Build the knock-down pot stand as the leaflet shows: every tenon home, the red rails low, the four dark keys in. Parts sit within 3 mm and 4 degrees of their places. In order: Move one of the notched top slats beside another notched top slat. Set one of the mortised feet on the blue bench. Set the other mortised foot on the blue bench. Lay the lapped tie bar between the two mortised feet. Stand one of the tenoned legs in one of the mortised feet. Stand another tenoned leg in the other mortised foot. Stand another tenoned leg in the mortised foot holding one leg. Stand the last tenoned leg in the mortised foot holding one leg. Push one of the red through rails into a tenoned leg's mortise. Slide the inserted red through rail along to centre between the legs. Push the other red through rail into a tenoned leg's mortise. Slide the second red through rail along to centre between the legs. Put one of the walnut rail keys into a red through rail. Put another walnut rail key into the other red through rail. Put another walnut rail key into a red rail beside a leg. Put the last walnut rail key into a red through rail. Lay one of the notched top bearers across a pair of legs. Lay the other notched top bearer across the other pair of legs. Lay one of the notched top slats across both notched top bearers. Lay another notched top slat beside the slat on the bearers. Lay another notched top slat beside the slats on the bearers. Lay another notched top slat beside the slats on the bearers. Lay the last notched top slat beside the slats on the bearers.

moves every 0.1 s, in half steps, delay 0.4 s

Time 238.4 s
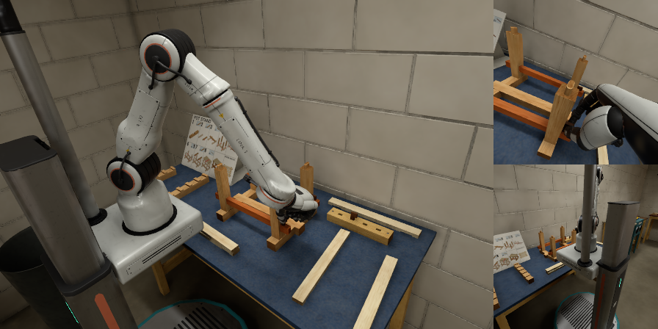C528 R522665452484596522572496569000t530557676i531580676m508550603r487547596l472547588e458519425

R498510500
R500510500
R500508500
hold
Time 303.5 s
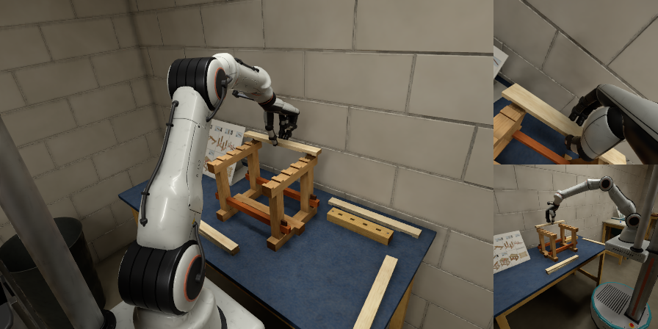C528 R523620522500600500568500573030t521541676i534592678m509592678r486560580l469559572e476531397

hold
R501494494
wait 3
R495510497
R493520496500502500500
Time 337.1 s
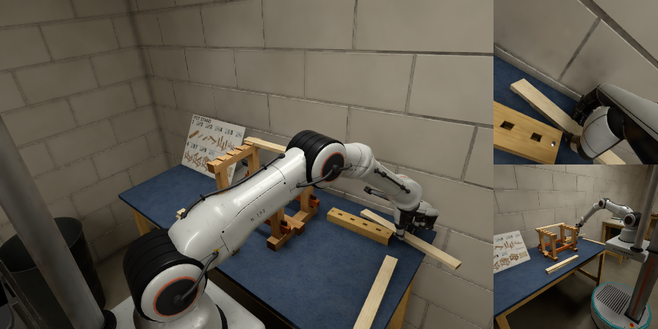C528 R626692455500600500578500562030t523545675i533597677m509595678r486558582l469558574e531570384

R456404514502498500500r500502499
R453406517
R451404518502498500500
R451408518
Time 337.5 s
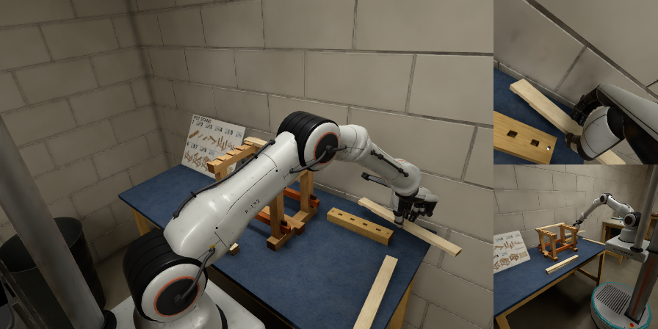C528 R623676456501600501578499563030t523545675i533597676m509595678r486560580l469559573e528559382

R447408519502496501500
R446410523
R446412523503498503500
R444414525503498503500
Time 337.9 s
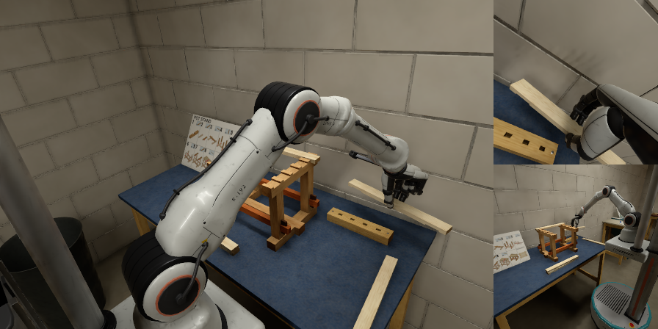C528 R613657460502600504577496563030t522545675i533597676m509595678r486561579l469560572e518543380

R442414526504496501500
R439418529
R435422530502496501500t499530489
R428428533502496501500
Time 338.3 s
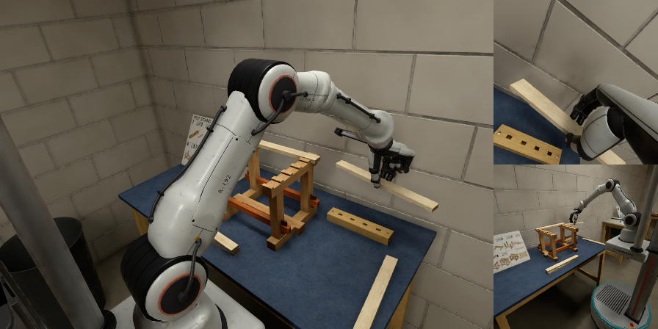C528 R601638465502600506576495564030t522545675i533597676m509595678r486561579l469560572e508531377

R424436534500494502500
R417448538499492502500
R411458541498492500500
R409470542498492500500
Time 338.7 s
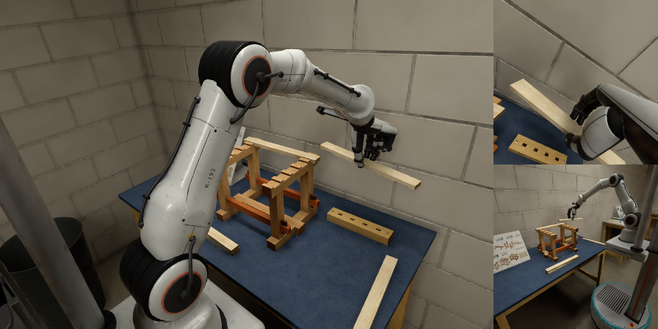C528 R588621472502600509575492566030t522545675i533597676m509595678r486561579l469560572e497522374

R409476542499492502500
R410482544497490503500
R408488546497490503500
R409494548496492501500
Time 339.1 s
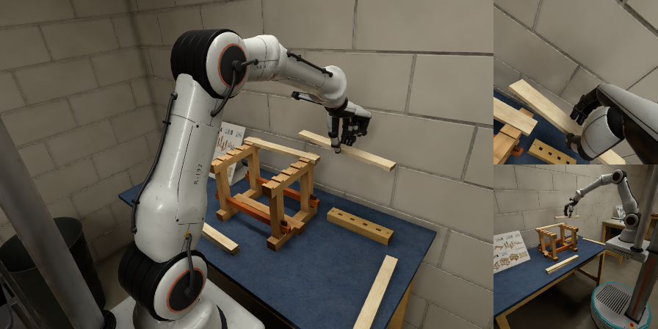C528 R570611480502600508571493570030t521545675i533597676m509595678r486561579l469560572e488517372

R409498548496494501500
R409500548497494503500
R410504546499494502500
R416506544499494502500
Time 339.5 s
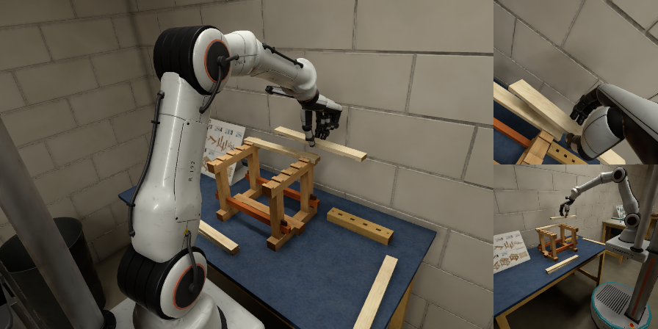C528 R550608490501600506567495574030t521545675i533597676m509595678r486561579l469560572e481516373

R418510544498494500500
R427514538496494501500
R436516532
R452524524
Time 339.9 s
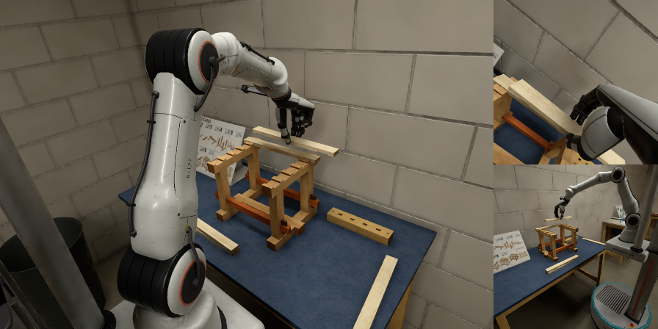C528 R530609501500600503564497577030t521545675i533597676m509595678r486561579l469560572e476516377

R469532516500498500500t499529490m499478492
R485538506
R496534499
R499520496
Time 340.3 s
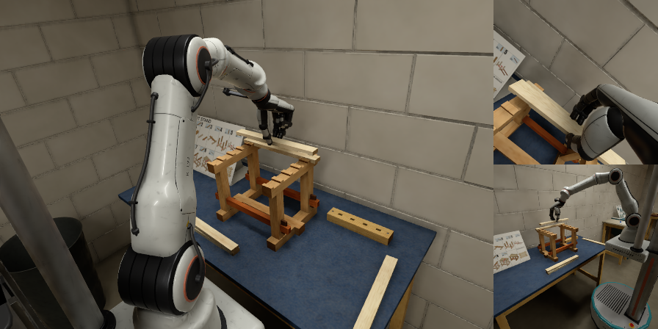C528 R515613509500600500561499579030t521545675i533597676m509595678r486561579l469560572e472519383

hold
hold
hold
hold
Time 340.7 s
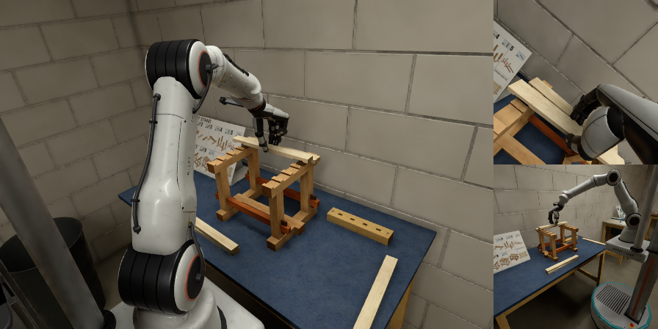C528 R512621511501600500561500580030t521544675i532596676m509594678r486561579l469560572e472521387

hold
R501496496
hold
R501496496
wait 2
R501500496503502495500
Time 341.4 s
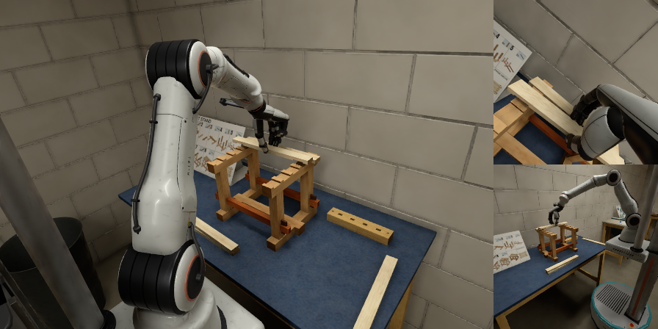C528 R512621511500600500561500580030t521544675i532596676m509594678r486561579l469560572e472521387

R499506494506504490500
R497508495508504490500
R497506495510504489500
R499504496508504490500
R497502497506504492500
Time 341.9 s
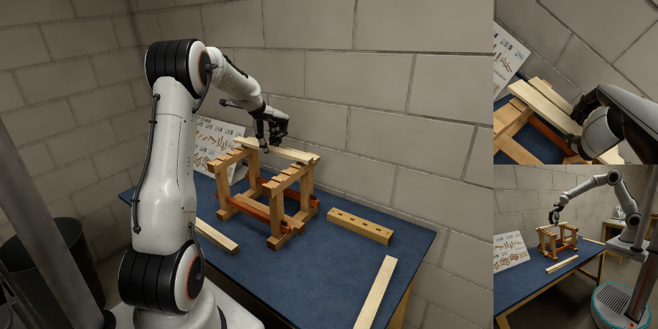C528 R513622511503600502561497579030t521544675i532596676m509594678r486561579l469560572e471521386

hold
hold
Rt501530489i500491498m499478490
hold
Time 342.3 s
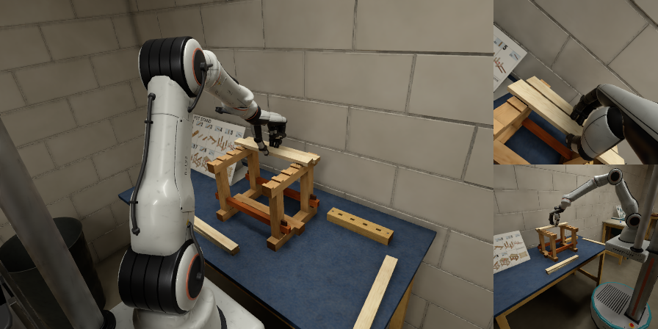C528 R513623511510599508563488577030t521544675i532596676m509594678r486561579l469560572e470520385

hold
R501500498
R501502498
R501504496
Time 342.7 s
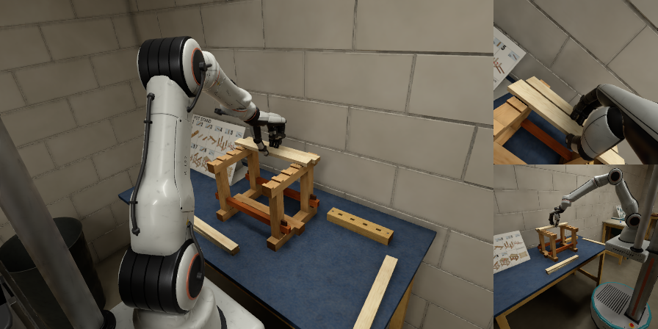C528 R512624511511599508564487576030t521544675i533596676m508594678r486561579l469560572e469520385

R499504496
R499504496
R499504496
hold
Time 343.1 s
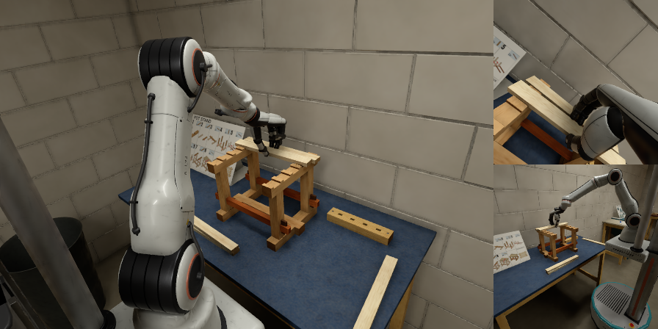C528 R513624511511599508564487576030t521544675i533596676m508594678r486561579l469560572e469520385

hold
hold
R499498496t500515496i500495499m500489496
Rt500499500i500499500m500499500
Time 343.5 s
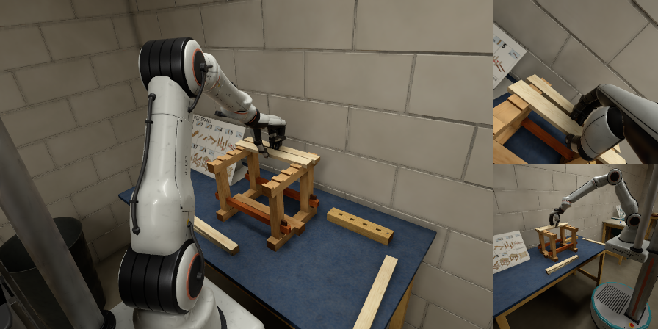C528 R513626511511599508563487576030t521544675i533596676m508594678r486561579l469560572e469520386

Ri500501500m500501500
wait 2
R499496496
R499494494
hold
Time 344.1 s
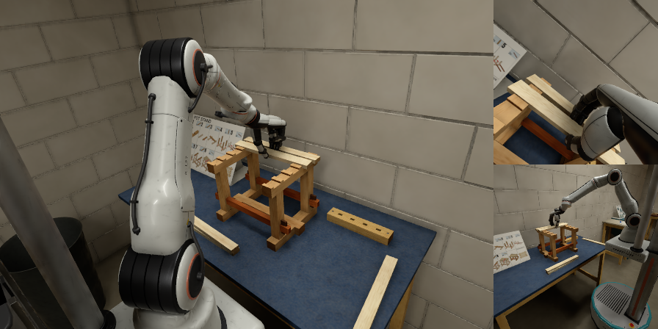C528 R513626511511599508564487576033t521542676i533597677m508596678r486561579l469560572e469520386

Rm500497499
hold
hold
R499474496i500498500m500496499
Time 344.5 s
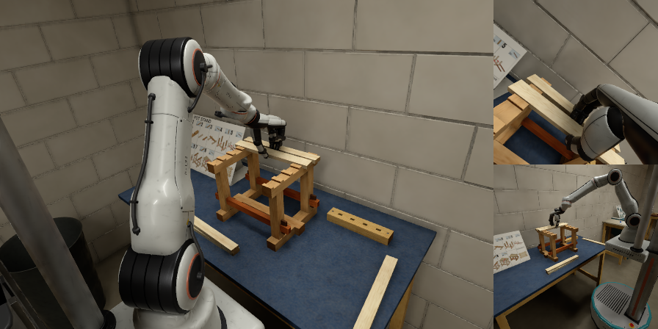C528 R512626510511599508564487576034t521542676i533598677m508597678r486561579l469560572e469520386

R497452495
R477448481498502500500
R455470465497504503500t500496500i500501500m500502500r500497504l501497504
R436498455495504503500t500495501i500501501r500496506l500498504
R426524449495504503500r500499507l501498508
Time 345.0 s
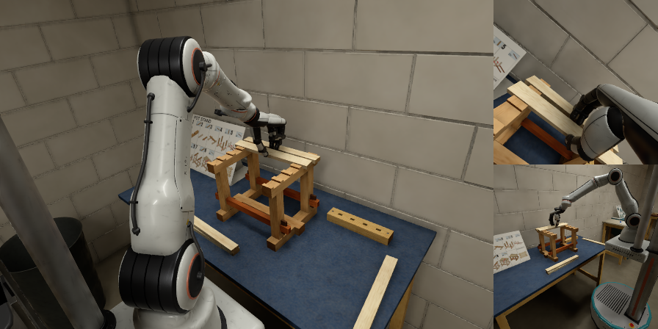C528 R512623510511599508564486576032t521543676i533597677m508594678r486561579l469560572e469520385

R423538444493506506500t501497501i500499501r500499504l501499505
R425542444493506506500i500498500m501501500r500500503l501500502
R425546444495504503500r500500503l500500502
R425548444495504503500r500500503l500500502
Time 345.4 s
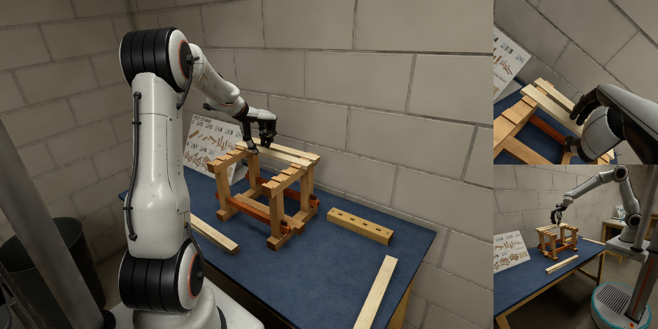C528 R502619503510599506566489574037t521539676i533598677m508595678r486558584l469557576e465515378

R428550445495506505500r500500503l500500502
R430552449495506505500r500500503l501500502
R430554449495506503500r500500503
R429558451497506505500r500499502l501499502
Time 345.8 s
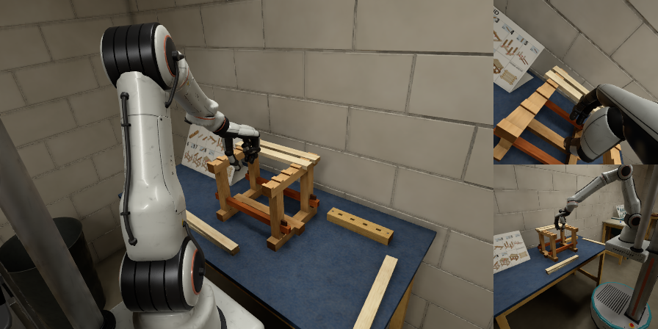C528 R485628491508600503569493572038t522537677i533596678m509596678r486558589l469556581e460513373

R430562457497506505500
R432566463497504505500
R431568477
R432572491499500504500
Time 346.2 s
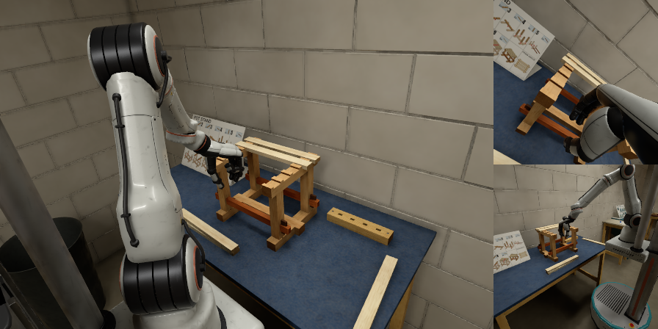C528 R470639480505600500573496569038t522537677i533596678m509596678r486558593l470556583e456512372

R441570510499498504500
R449568520501496504500
R459560526501494504500
R469556526501494504500
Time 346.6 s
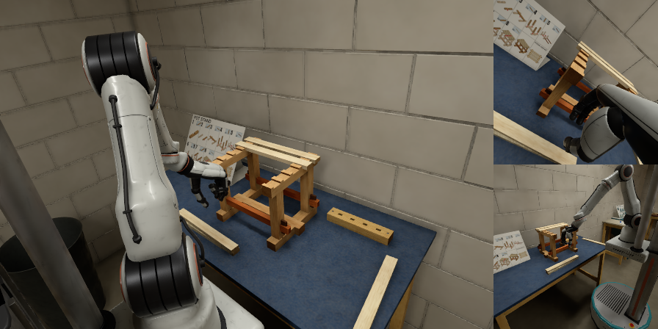C528 R454654474503600499574498567038t522537677i533596678m509596678r486557594l470555584e450515377

R480552521503496503500
R488548511
R495544503502498501500
R500536500
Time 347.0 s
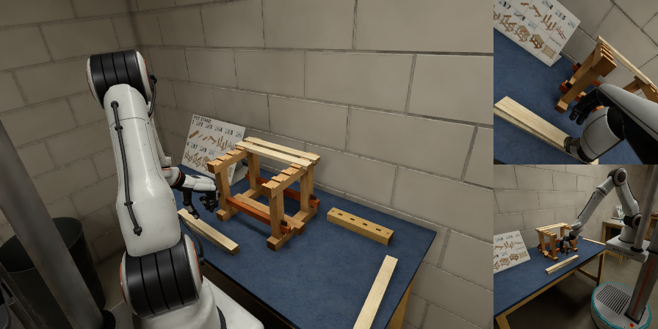C528 R444669479501600499573500569038t522537677i533596678m509596678r486557594l470555584e443523389

R502520500
R502504500
R501498498
hold
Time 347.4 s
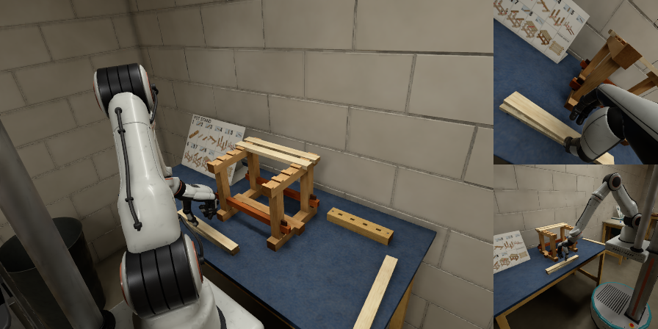C528 R441680481501600500571500570038t522537677i533596678m509596678r486557594l470555584e440530397

R501500498t500497500i500503500m500503500
R501516498t500493500i500507500m500507500
R503532497
R503534497
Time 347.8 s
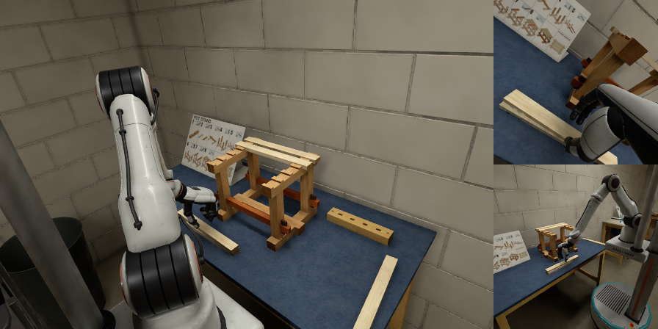C528 R441681481500600500571500570038t522537677i533596678m509596678r486557594l470555584e440532398

R501526498500500500500
R500512498
hold
hold
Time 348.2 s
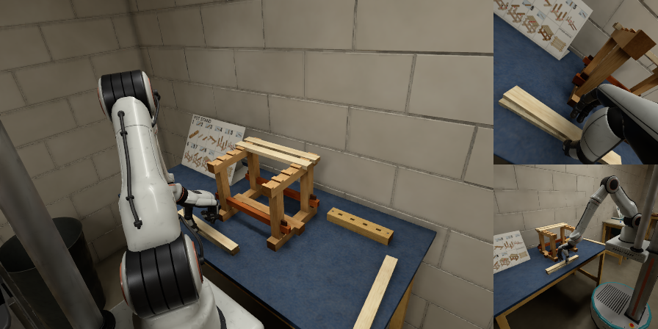C528 R442686481500600500571500570051t521530677i533602678m509603678r486557594l470555584e439534400

R501498498
Rt500505500i500498500m500498500
Rt500510500i500493500m500492500
Rt500513500i500489500m500489500
Rt500512500i500489500m500488500
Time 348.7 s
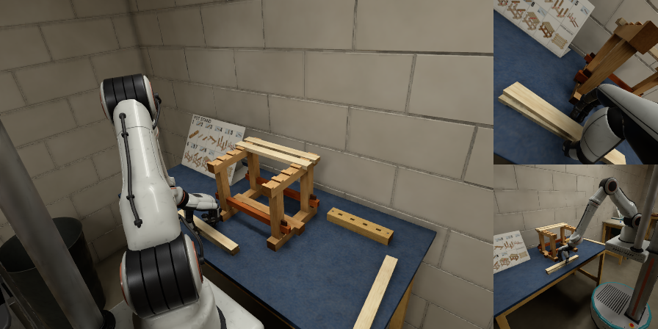C528 R442689481500600500571500570052t521530677i533603678m509603678r486557594l470555584e438536402

Rt500504500i500490500m500498500
Rt501511497i499496499m499496498r500500499l500500499
Rt502526491i498491496m499490495r500500496l500500496
Rt504537485i498486494m499484493l501500496
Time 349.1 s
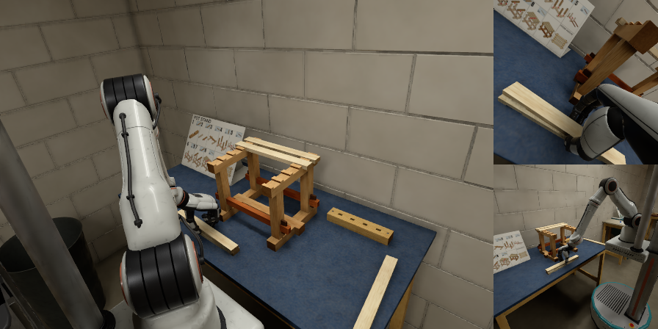C528 R442689481500600500571500570033t522540677i533595678m509595678r486557594l470555584e438536402

Rt504535487i498484495r500500496l501501496
Rt503535487i498481494m499481493r500500496l501501496
Rt503534488r500500496
Rr500501496l500501497
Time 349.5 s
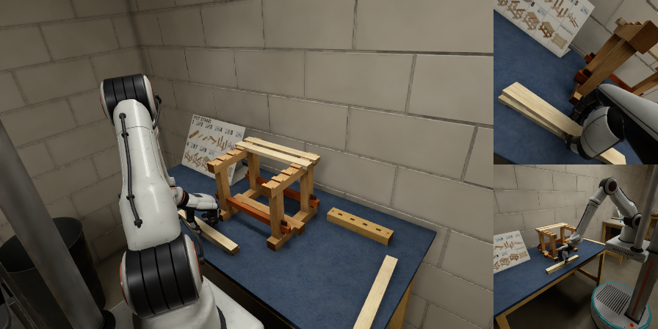C528 R442689481500600500571500570030t522542676i533594678m509594678r486557591l470555582e438536402

Rr499501496l500501497
R500494498
R500474498t503535487i498482495m499482493r499501497l500501497
R501448498
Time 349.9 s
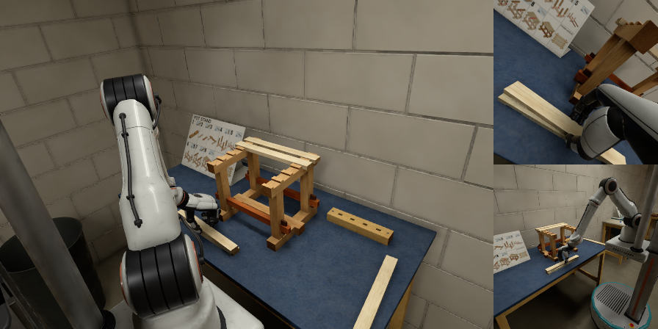C528 R442689481500600500571500570030t522543676i533594677m509594677r487557586l470556577e438537402

R510428491502500500500r500502498l500501498
R518418481502500501500
R525408476504498501500m500482493r500502498l500501499
R530406472506498501500
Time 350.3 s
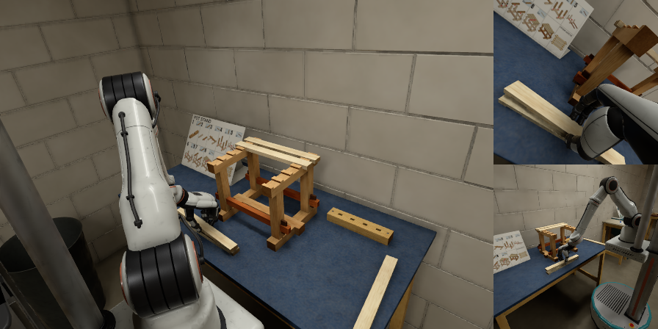C528 R442685481500600500571500570030t522543676i533594678m508594678r486558582l469558574e439535401

R534404471506498501500
R537406473506500501500
R535406475506500499500
R536406479506500499500
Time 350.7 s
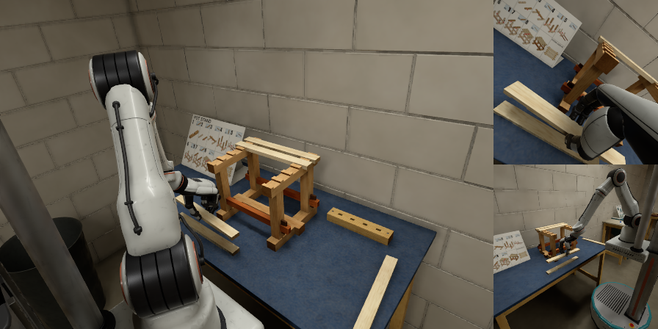C528 R446667478500600503571498571030t522543676i534594678m509594678r486560580l469559572e443524390

R540404485505500497500
R543404490503500495500
R545408498
R546410506499502496500
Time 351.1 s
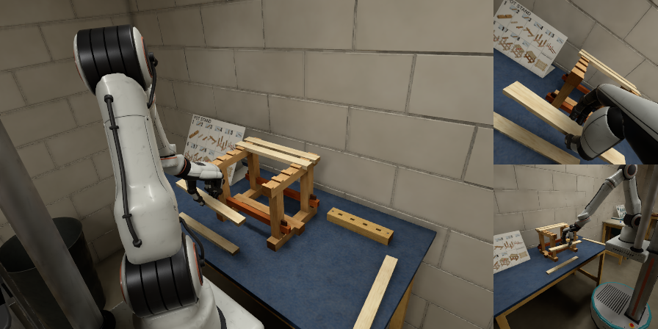C528 R453647473500600509570494571030t522543676i534594678m509594678r486560579l469559572e450513372

R555416516497502495500
R562424529495500495500
R569440541493500497500
R575456550494498499500
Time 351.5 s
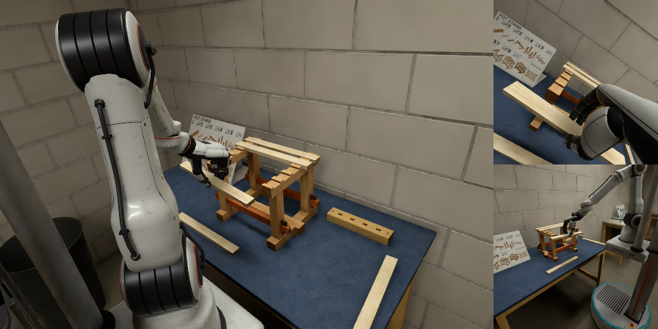C528 R462627471502599511570490571030t522543676i534594678m509594678r486560579l469559572e456507355

R581472557494498501500
R582484559494498501500
R577492558496498501500
R572500553498498500500
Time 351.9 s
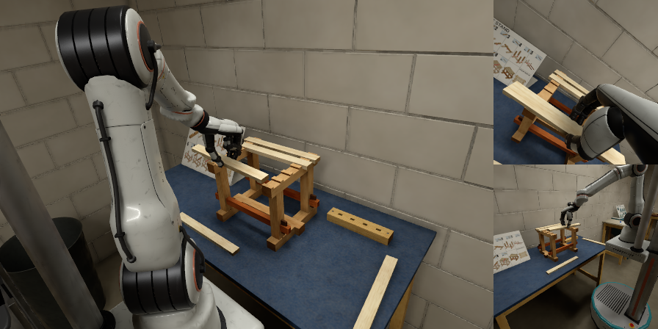C528 R476613479504600507570492571030t522543676i534594678m509594678r486560579l469559572e458507352

R564506547498498500500
R557512542500498500500
R544522531502498500500
R529530520502498500500
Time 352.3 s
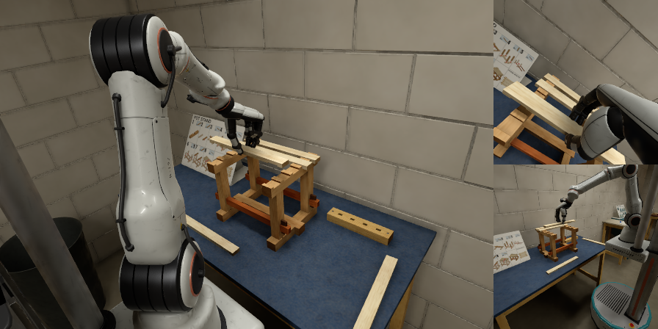C528 R492610492501600501569498573030t522543676i534594678m509594678r486560579l469559572e462510365

R514536509
R502534501
R499520496
hold
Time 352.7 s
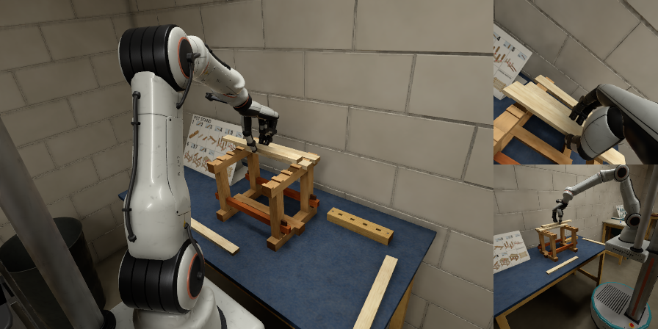C528 R504615500500600499567501574030t522543676i534594678m509594678r486560579l469559572e466514376

R499496496
hold
hold
hold
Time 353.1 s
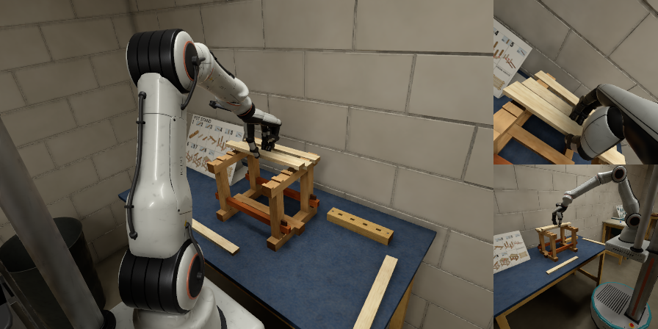C528 R505621501500600500567500574030t522543676i534594678m509594678r486560579l469559572e467516379

R499502496503502497500
R497506497508502492500
R495508495510500489500
R495506495508500492500
R497506495506502492500
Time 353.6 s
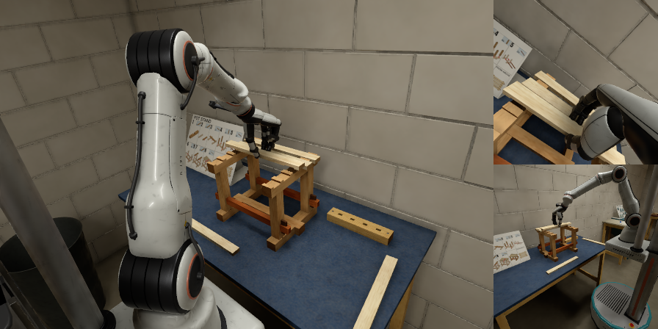C528 R505621501500600500567500574030t522543676i534594678m509594678r486560579l469559572e467516379

R497506495506502492500
hold
hold
hold
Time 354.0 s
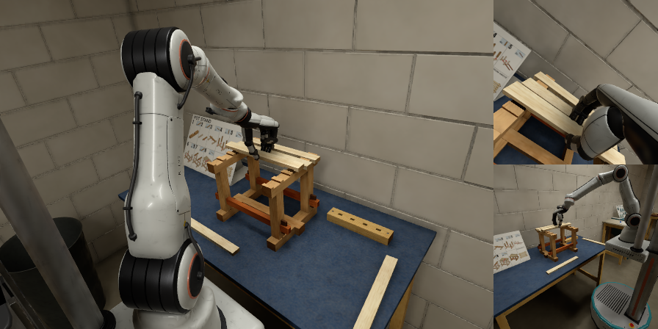C528 R504623501506600506567491573030t522543676i534594678m509594678r486560579l469559572e466515378

R501498498
R501500498
R501502496
R499504496
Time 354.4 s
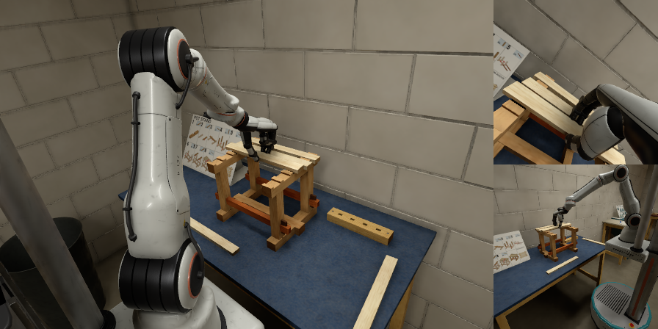C528 R504624501510599509568487572030t522543676i534594678m509594678r486560579l469559572e465515377

R499504496
R499506496
hold
hold
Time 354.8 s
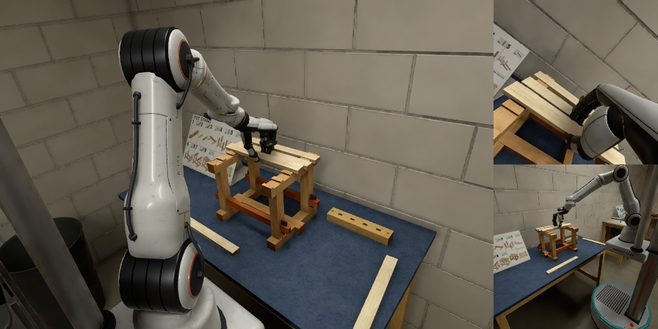C528 R504625501510599509568487572030t522543676i534594678m509594678r486560579l469559572e465515378

hold
R501498498t501518495i499490498m499491497
Rt500499500i500499500m500499500
Ri500501500m500501500
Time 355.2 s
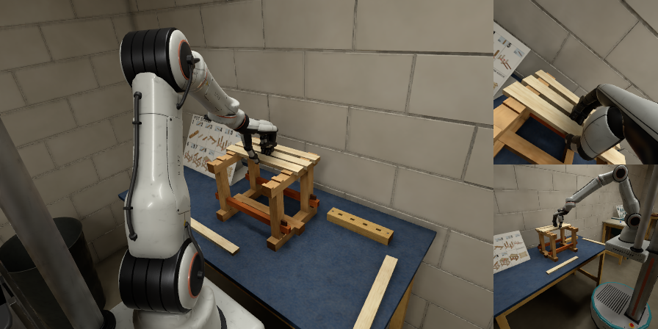C528 R504626501510599509568487573030t522543676i534594678m509594678r486560579l469559572e465515378

R499496496t500499500i500502500m500502500
Rt500499500i500502500m500502500
Ri500502500m500502500
hold
Rt500498500i499500500m500499500r500500504l501498504
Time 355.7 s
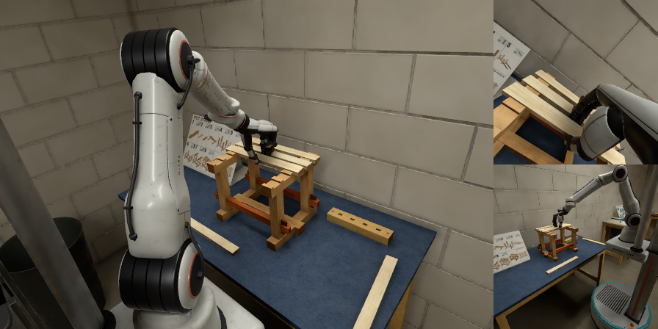C528 R504626501510599509568487572033t522540677i534595678m509594678r486560579l469559572e465516379

Rt500498500i500498500m500499500l501498505
Rr500500504l501498505
Ri500499500r500499503
R499496496l500499502
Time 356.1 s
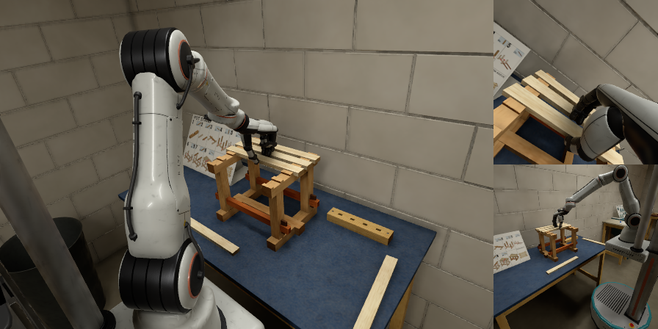C528 R504626501510599509568487572036t522539677i534597678m509597678r486560580l469559572e465515378

Rr500499502
Rr500499502
R499498496
hold
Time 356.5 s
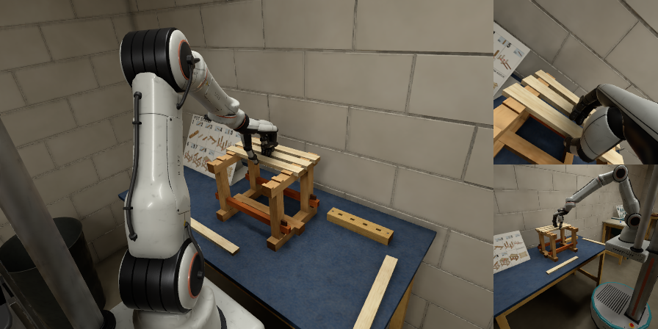C528 R504626501510599509568487572037t521538677i534596678m509596678r486559585l469557578e465515378

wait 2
R501472496
R497448495
R476446477502498501500r500499502l501500502
R453466456503498503500r500500503
R435492441503498503500t500499500r500500503l501499503
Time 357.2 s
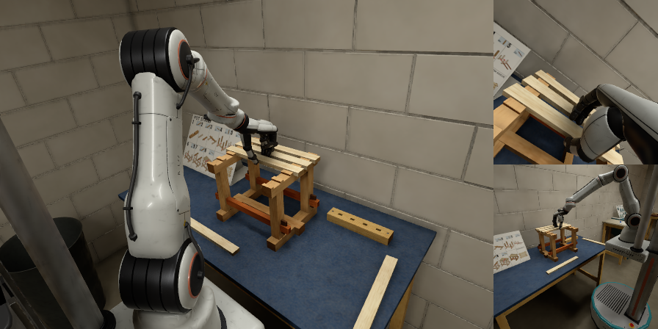C528 R504626501510599509568487572037t521538677i534596678m509596678r486558587l469556579e465515378

R425516435501496504500r500500503l500500502
R420534432501496504500r500500503l500500503
R423540434501496506500
R424548438500498508500r500499502l501500502
